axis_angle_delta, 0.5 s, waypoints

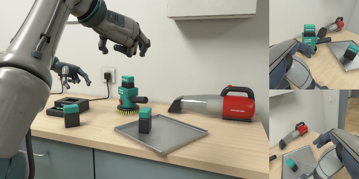R 384 -344 329, 56 47 -68, 64 -77 -1, 79, tips 15 1 122, 24 95 121, 6 95 123, -9 31 78, -18 32 70. L 543 52 165, -10 -68 -73, -99 16 -2, 84, tips 15 2 122, 24 -97 121, 6 -97 123, -8 -32 79, -18 -32 71. Camera -62 -728 359, 77 60 -22, 62 -79 0

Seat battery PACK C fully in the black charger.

right position: 0.0 0.0 0.0; gripper: 7.9; thumb: 0.0 0.0 0.0; middle: 0.0 0.0 0.0; ring: 0.0 0.0 0.0; little: 0.1 0.0 0.0
left position: -4.1 1.6 -2.7; rotation: 0.07 0.02 -1.00 18.5; gripper: 8.4; thumb: 0.0 0.0 -0.1; middle: 0.0 0.0 0.0; ring: 0.0 0.0 0.0; little: 0.0 0.0 0.0
